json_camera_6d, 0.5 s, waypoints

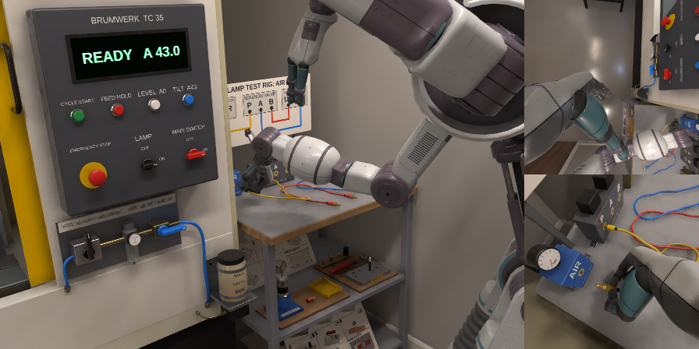R -65 65 1845, -65 71 27, 61 28 74, 0, tips 24 42 133, 27 69 135, 9 56 78. L 103 -241 1206, 10 43 90, 36 -86 37, 119, tips 21 14 152, 30 -130 154, 6 -130 154. Base. Camera 645, -5 -95 -29
{"right": {"position": [-0.065, 0.065, 1.845], "rotation": [-0.448, -0.650, 0.613, 0.613, 0.276, 0.740], "gripper": 0.000, "thumb": [0.024, 0.042, 0.133], "index": [0.027, 0.069, 0.135], "middle": [0.009, 0.056, 0.078]}, "left": {"position": [0.103, -0.241, 1.206], "rotation": [-0.929, -0.286, 0.235, 0.358, -0.857, 0.370], "gripper": 0.119, "thumb": [0.021, 0.014, 0.152], "index": [0.030, -0.130, 0.154], "middle": [0.006, -0.130, 0.154]}, "base": [0.000, 0.000, 0.000]}

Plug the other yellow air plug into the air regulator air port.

{"right": {"position": [-0.085, 0.069, 1.867], "rotation": [-0.197, -0.680, 0.706, 0.735, 0.374, 0.565], "gripper": 0.000, "thumb": [0.028, 0.061, 0.123], "index": [0.031, 0.052, 0.125], "middle": [0.009, 0.056, 0.079]}, "left": {"position": [0.103, -0.241, 1.206], "rotation": [-0.929, -0.286, 0.236, 0.357, -0.858, 0.369], "gripper": 0.119, "thumb": [0.021, 0.013, 0.152], "index": [0.030, -0.130, 0.154], "middle": [0.006, -0.130, 0.154]}, "base": [0.000, 0.000, 0.000]}
